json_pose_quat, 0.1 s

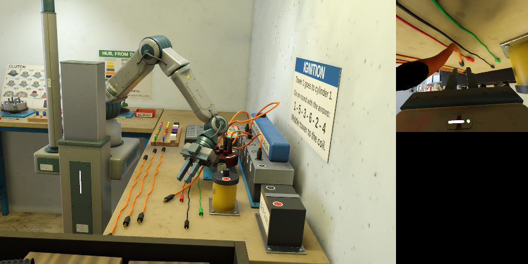R -308 -394 56, -65 40 -64, -52 -85 0, 20. Base. Camera -1422 -523 512, 96 8 -26, 9 -99 4
{"arm": {"position": [-0.308, -0.394, 0.056], "rotation": [0.116, -0.872, 0.245, 0.408], "gripper": 0.020}, "base": [0.000, 0.000, 0.000]}

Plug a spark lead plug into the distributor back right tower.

{"arm": {"position": [-0.325, -0.382, 0.046], "rotation": [0.112, -0.874, 0.235, 0.409]}}
